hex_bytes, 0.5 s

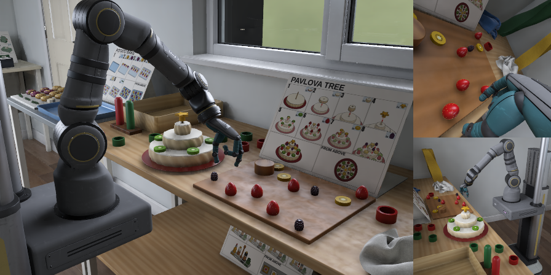R 49 407 1008, -8 99 -15, 90 0 -43, 28, tips 13 11 105, 13 67 105, 5 36 62. Base. Camera 515, 0 32 95, 100 1 0

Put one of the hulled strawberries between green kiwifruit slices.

81780F8DE7F87F784AA7F800800800800800800800800800800800800
